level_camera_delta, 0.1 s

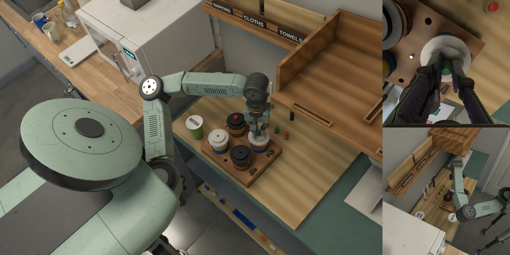R 51 971 655, 0 100 0, 95 0 -30, 14. Base. Camera 1128, -17 79 58, 98 21 0

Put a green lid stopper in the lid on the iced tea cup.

R500503500500500500494
